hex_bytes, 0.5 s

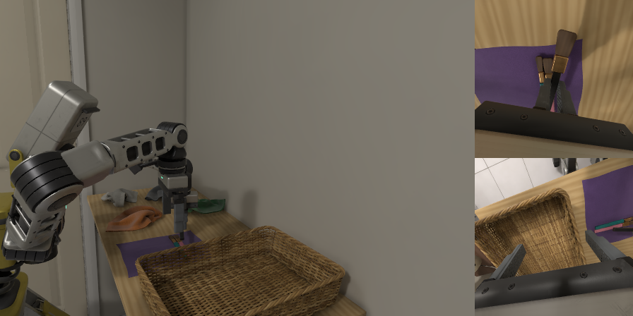R -151 317 743, 0 100 0, -43 0 90, 110. L -180 473 1042, 0 100 0, 98 0 20, 13. Base. Camera 532, 1 21 98, 100 -4 0

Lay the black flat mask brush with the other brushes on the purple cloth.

8008008008008008000005F57BF8927FB7F14A2EC6800800800
